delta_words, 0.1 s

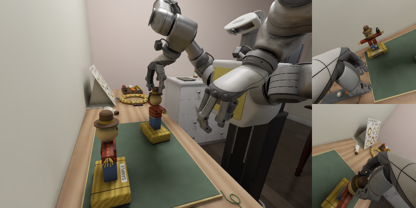R 3 132 590, -1 100 2, -56 -2 83, 40, tips 14 23 134, 25 79 135, 7 79 135, -11 43 71. L 147 155 332, -5 99 12, 90 0 44, 32, tips 15 -26 134, 26 -75 136, 7 -75 135, -11 -43 71. Base. Camera 1156, 1 31 95, 100 -3 0

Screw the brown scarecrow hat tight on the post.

R right 1 up 1 ccw 27 tipleft 1t500500500r500500500 L right 0 tipaway 0 close 1t500500500i500500500m500500500r500500500 B500500500
